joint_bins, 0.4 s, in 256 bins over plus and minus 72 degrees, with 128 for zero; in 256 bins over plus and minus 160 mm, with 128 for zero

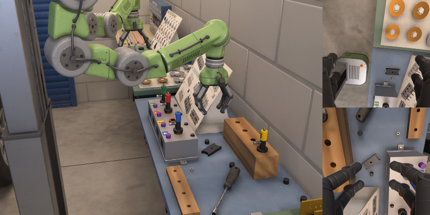R joints -17 -12 69 49 129 137 -34, 489 -65 197, -1 1 -100, -100 0 1, 47, tips 18 -32 146, 18 31 146, -18 31 147, -18 -31 147. L joints 60 -8 76 45 119 149 -116, 300 583 258, 0 0 -100, 100 9 0, 126, tips 18 74 147, 18 -74 147, -18 -74 147, -18 74 147. Torso joints 833. Base. Camera 131 -1096 682, 16 90 -41, 98 -18 -2

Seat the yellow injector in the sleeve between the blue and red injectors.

143 159 109 110 135 117 120 94 128 128 128 128 128 128 128 128 128 128 128 128 128 128 128 128 128 128 128 255 128 128 128 128 128 128 128 128 128 128 128 128 128 128 128 128
